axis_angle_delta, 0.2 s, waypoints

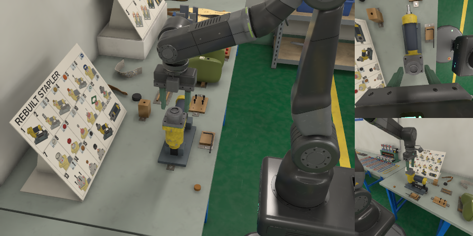R 445 -61 1000, 0 0 -100, -100 0 0, 56. Base. Camera 261 821 1673, 15 -77 -62, -98 -20 1

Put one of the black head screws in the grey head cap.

position: -1.9 -10.6 1.0; rotation: -0.16 0.13 0.98 0.3; gripper: 2.1
base: 0.0 0.0 0.0
